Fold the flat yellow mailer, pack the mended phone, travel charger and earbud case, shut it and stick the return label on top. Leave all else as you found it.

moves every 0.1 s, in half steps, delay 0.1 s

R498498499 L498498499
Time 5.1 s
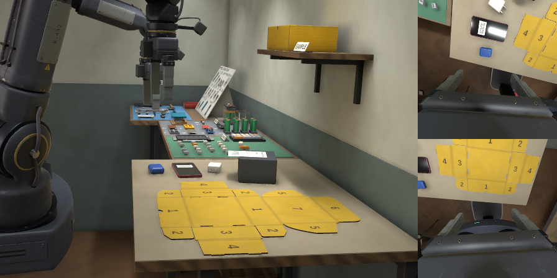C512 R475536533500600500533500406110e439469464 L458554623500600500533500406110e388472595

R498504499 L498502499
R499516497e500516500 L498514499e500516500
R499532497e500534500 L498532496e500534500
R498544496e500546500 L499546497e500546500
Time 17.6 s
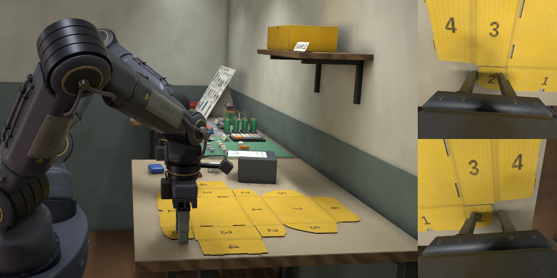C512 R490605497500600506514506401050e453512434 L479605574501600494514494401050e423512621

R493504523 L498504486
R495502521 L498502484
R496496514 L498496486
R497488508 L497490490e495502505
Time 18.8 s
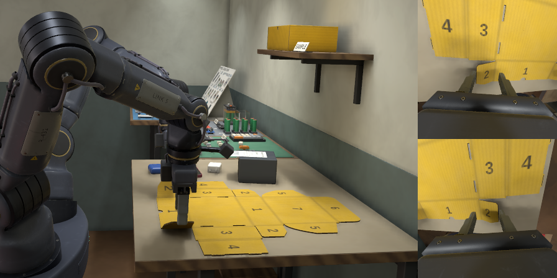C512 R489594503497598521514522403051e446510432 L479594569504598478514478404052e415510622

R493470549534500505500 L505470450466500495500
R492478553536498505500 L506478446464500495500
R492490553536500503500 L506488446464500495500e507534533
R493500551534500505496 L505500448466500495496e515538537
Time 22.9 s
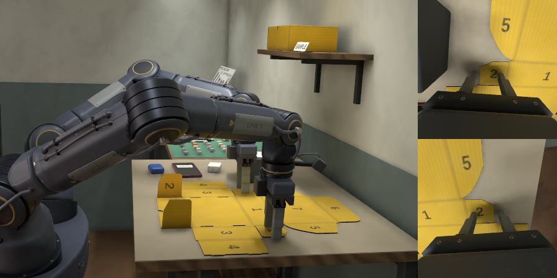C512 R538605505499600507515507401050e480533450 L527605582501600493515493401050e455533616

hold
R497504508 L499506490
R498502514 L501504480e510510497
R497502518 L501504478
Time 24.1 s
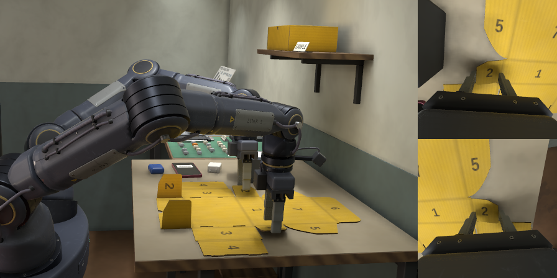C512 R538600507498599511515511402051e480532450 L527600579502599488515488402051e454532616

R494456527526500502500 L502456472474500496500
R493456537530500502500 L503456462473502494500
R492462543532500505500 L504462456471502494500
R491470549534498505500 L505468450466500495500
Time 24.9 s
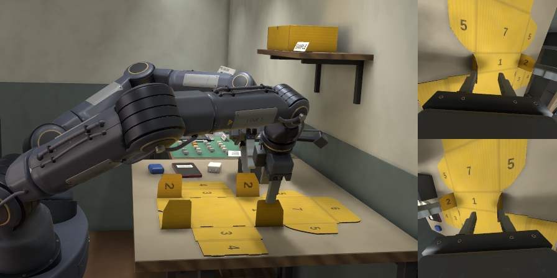C512 R536586521494587548513548414049e479535443 L529586565508587452513451414050e452535621

R493526537516500502490e515534492 L503528464482500497490
R492530527 L500528472
R493538519502500500486 L499538480498500500496
R496540514498500500500 L500542486504500501500
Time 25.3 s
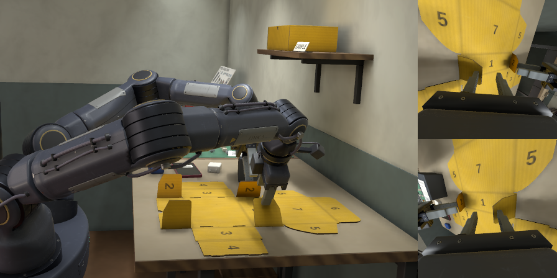C512 R535591529492581557512558419040e482541442 L531591557509581442512441420040e453540624

R499538510494500499500 L499538490508500501500
R497530508490500499500 L499530492508500501500
R497524506490500499500 L499524494508500501500
L499512496506500501500
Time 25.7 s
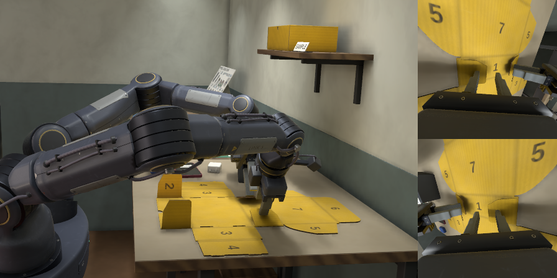C512 R534598531492583554512555417036e484542444 L531599555508583445513444418036e456542622

R498504500
hold
hold
hold
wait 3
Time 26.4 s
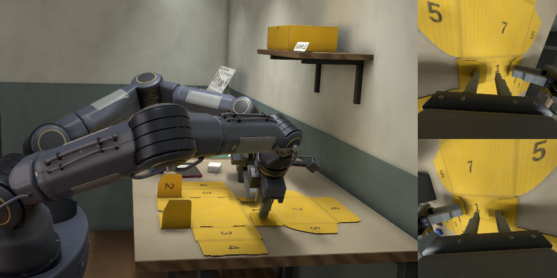C512 R534600531492585552513553416036e484542445 L531600555508585447513447416036e456541621

hold
R499480490496500499540 L497482510504500501540
R501456476490500499500 L495458523510500501500
R504430458486500496500 L492430541514500502500e485466492
R504422444482500497500 L488422555516500502500e481464493
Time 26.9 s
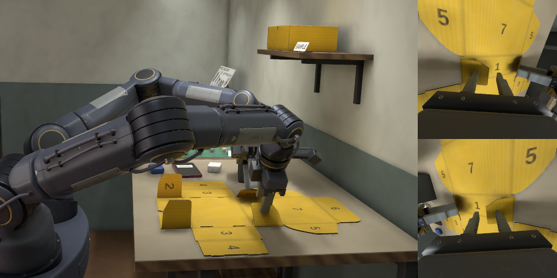C512 R535594528493587548513549414044e483539446 L530595558507587451513451414049e455539620

R498428429480500497500 L478428568520500503500e474460498
R488440417480500497500 L465440576520500503500e463458507
R471462407480500497500 L448460581520500503500e449460517
R457480407480500497500 L434482579520500503500e440462524
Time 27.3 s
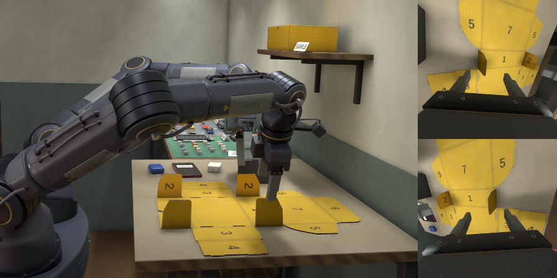C512 R534581513495593536514536408076e476530444 L525581572506593463514463408076e449530620

R451496406480500497500 L426498576520500503500e434462525
R449508408480500497500 L423508572520500503500e432464522
R447534418480500499500 L426532564522500503500
R453556433480500497500e462486472 L436554551520502503500
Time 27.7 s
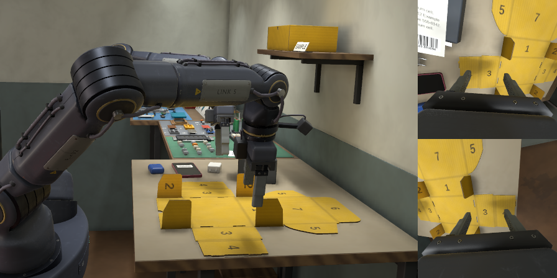C512 R524581494497597523515523404076e464521435 L510581588504597477515476404076e435522625

R461578448480500497500e479496481 L448578539520502505500
R469584463480500497500e495504491 L460586527520500505500
R481578481484500500500 L476578513516500502500
R491560493488500498500 L489560505512500502500
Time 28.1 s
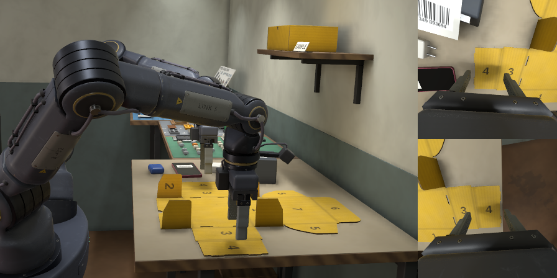C512 R517597484499600509515509401076e458519431 L500597595501600491515491402076e428520627

R498540500 L496540499
R498528502 L498528498
R498514500500500500500 L498514498
R498504500
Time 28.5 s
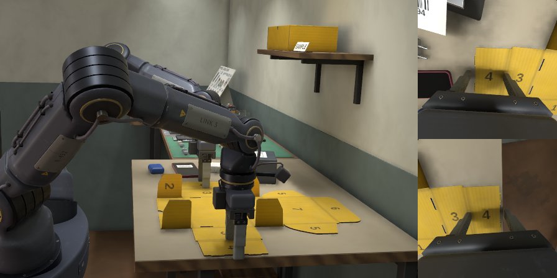C512 R517605484500600505515505401075e461521431 L500605595501600495515495401076e431521627

hold
hold
R497500506 L500504488
R496500512 L501504478
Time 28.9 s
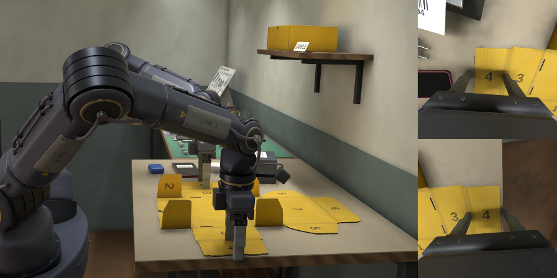C512 R517605484500600506515506401075e461522431 L500605595501600496515496401076e431521627

R496500514 L501504476
R496498516498500500500 L501502482498500500500
R496494516490500499500 L500498488506500501500
R496488516480500497500 L499492490516500502500
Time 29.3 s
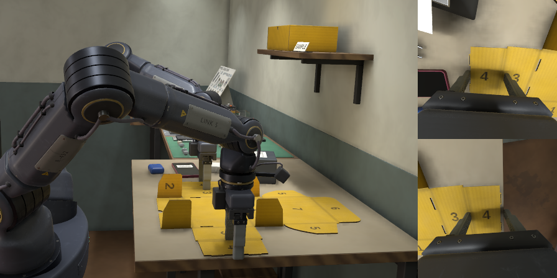C512 R517605484500600504515504401076e462521432 L500605593500600498515498401077e433521625

R497484510472500496500 L499486492522500503500
R497480504476500497500 L499482494522500503500
R499482492494500499500 L497482506506500501500
R500490484512500502500 L496490516486500498500e481504521
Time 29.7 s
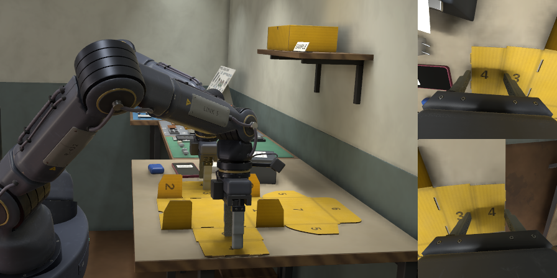C512 R516602486502599488515488402076e464519439 L500602591498599512515512402076e436519620

R500508484524500503500 L496508516474500496500e474514539
R499526494526500504500e494522459 L497524506475500494500
R497522506518500503500 L499522492484500498500
R496508516 L500506484
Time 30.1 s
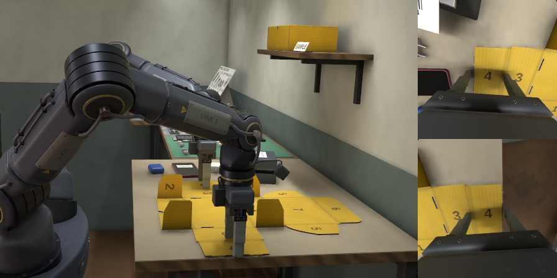C512 R516605484499600504515504401076e461520433 L500605593501600496516496401076e432521626

R498492516 L502494484
R496482516 L501486492498502500500
R496470516506500499500 L499476496494502497500
R496466514508500499500 L497470493490500497500
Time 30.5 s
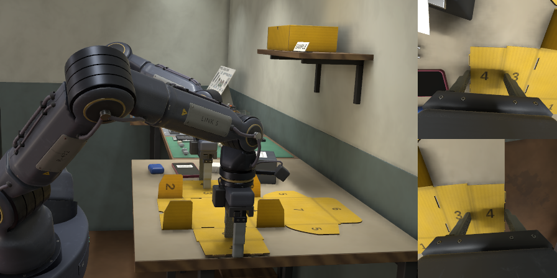C512 R516604485499600505515505401076e462521432 L501604591500600495515495401077e432521626

R496466514512500502500 L500466486488500498500
R497466520512500502500 L503466480488500498500
R496466526512500502500 L503466476488500498500
R494468529512500502500 L502468472488500498500
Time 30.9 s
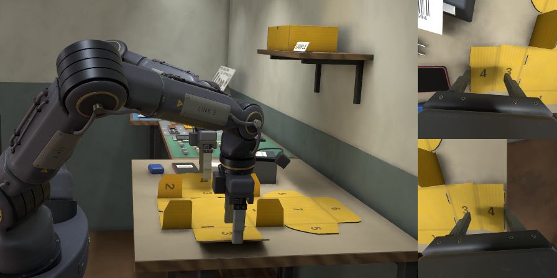C512 R516597487499599511514511402077e459519432 L501597590502599489515489402077e430519626

R493472533 L503472468
R493478533 L503478466
R493484531 L503484468
R494488527498500498460 L502488472502500500460
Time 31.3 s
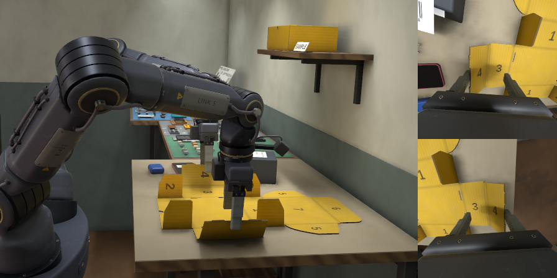C512 R515592493498599514514514402076e459518433 L501592585502599485515485402076e429518625

R496498516488500498460e516500516 L500498484512500502460
R497506504482500497460e517502521 L499506496518500503460e522500485
R499514494480500497460 L497514506520502503500
R499516490484500498460 L496516512516500502460
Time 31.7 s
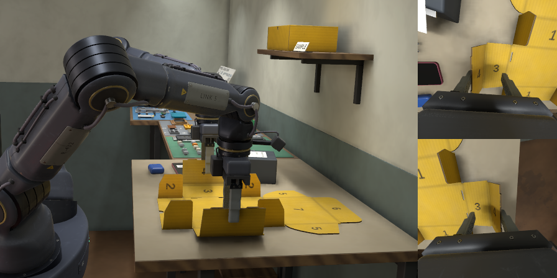C512 R515592495499600506514506401049e461518436 L502592583501600494515494401058e433517622

R499516490490500499460 L497516510510500501460
R499514494496500499472 L497514506504500501464
R499512496 L497510504
hold
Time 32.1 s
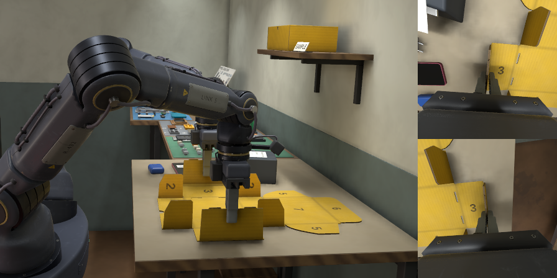C512 R515594493500600500515499401003e462517438 L501595584500600500515500401007e435518621

R498506498500500500500
hold
L498496502
R498496502 L498488498
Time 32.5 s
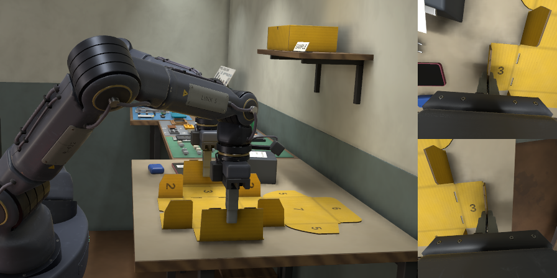C512 R515594493500600500515500401002e462518438 L501595584500600499515499401002e435518621

R497486506 L499480494
R497472510 L499468490
R496462516 L500462486
R495458521 L501458478
